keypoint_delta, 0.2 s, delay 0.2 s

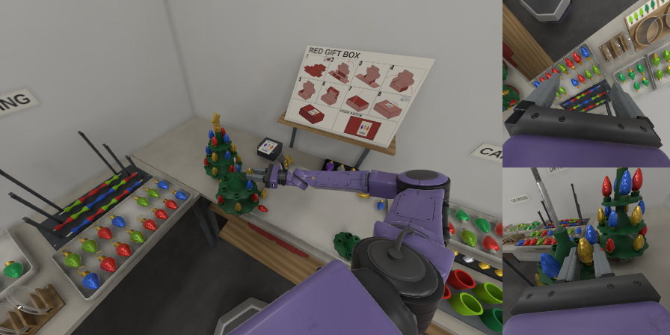R -3 540 484, -95 14 27, 27 0 96, 28. L -553 286 108, 1 100 0, -96 1 -27, 94. Base. Head -28 46. Camera 710, 0 72 70, 100 0 0

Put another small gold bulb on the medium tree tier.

R500507500502500505500500496 L500500501 B500500500 E500499
